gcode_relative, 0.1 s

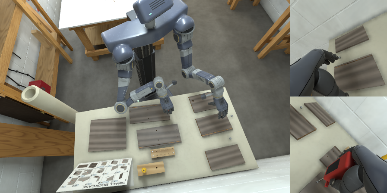R 386 -65 976, 2 4 -100, 100 -7 2, 35, tips 16 23 124, 22 72 126, 4 74 125, -12 64 121, -28 68 109. L 568 190 1000, 0 0 -100, -100 0 0, 96, tips 15 12 123, 21 -106 124, 4 -106 125, -13 -107 122, -28 -104 102. Base. Camera 664 -317 2031, -38 12 -91, 47 88 -8

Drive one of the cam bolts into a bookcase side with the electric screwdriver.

T1 G91 G1 X0.0 Y0.0 Z0.0 A0.0 B0.0 C0.0 S19.9
